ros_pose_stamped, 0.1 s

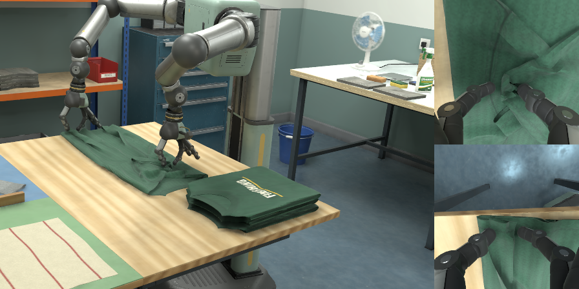R 537 -253 33, 12 2 -99, -96 -26 -12, 27, tips 0 -23 145, 23 102 129, 0 22 146, -23 102 129. L 294 206 38, 5 2 -100, 96 26 5, 28, tips 0 24 145, 23 -103 129, 0 -22 146, -23 -102 130. Base. Camera 941 1942 733, -41 -86 -32, -91 40 8
right_pose: {position: {x: 0.5372, y: -0.2526, z: 0.0331}, orientation: {x: -0.791, y: 0.609, z: -0.039, w: 0.045}}
right_gripper: {position: 0.0273}
right_thumb: {thumb_x: 0.0000, thumb_y: -0.0234, thumb_z: 0.1446}
right_index: {index_x: 0.0230, index_y: 0.1025, index_z: 0.1293}
right_middle: {middle_x: 0.0000, middle_y: 0.0216, middle_z: 0.1462}
right_ring: {ring_x: -0.0230, ring_y: 0.1022, ring_z: 0.1295}
left_pose: {position: {x: 0.2939, y: 0.2061, z: 0.0383}, orientation: {x: 0.606, y: 0.795, z: 0.023, w: 0.015}}
left_gripper: {position: 0.0284}
left_thumb: {thumb_x: 0.0000, thumb_y: 0.0236, thumb_z: 0.1447}
left_index: {index_x: 0.0230, index_y: -0.1028, index_z: 0.1288}
left_middle: {middle_x: 0.0000, middle_y: -0.0225, middle_z: 0.1464}
left_ring: {ring_x: -0.0230, ring_y: -0.1021, ring_z: 0.1296}
base: {forward: 0.0000, left: 0.0000, turn_left: 0.000}

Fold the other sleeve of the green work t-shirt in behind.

right_pose: {position: {x: 0.5359, y: -0.2525, z: 0.0342}, orientation: {x: -0.792, y: 0.609, z: -0.036, w: 0.041}}
right_gripper: {position: 0.0266}
right_thumb: {thumb_x: 0.0000, thumb_y: -0.0231, thumb_z: 0.1446}
right_index: {index_x: 0.0230, index_y: 0.1024, index_z: 0.1297}
right_middle: {middle_x: 0.0000, middle_y: 0.0216, middle_z: 0.1461}
right_ring: {ring_x: -0.0230, ring_y: 0.1027, ring_z: 0.1290}
left_pose: {position: {x: 0.2930, y: 0.2054, z: 0.0397}, orientation: {x: 0.606, y: 0.795, z: 0.023, w: 0.015}}
left_gripper: {position: 0.0285}
left_thumb: {thumb_x: 0.0000, thumb_y: 0.0235, thumb_z: 0.1448}
left_index: {index_x: 0.0230, index_y: -0.1029, index_z: 0.1286}
left_middle: {middle_x: 0.0000, middle_y: -0.0233, middle_z: 0.1465}
left_ring: {ring_x: -0.0230, ring_y: -0.1022, ring_z: 0.1299}
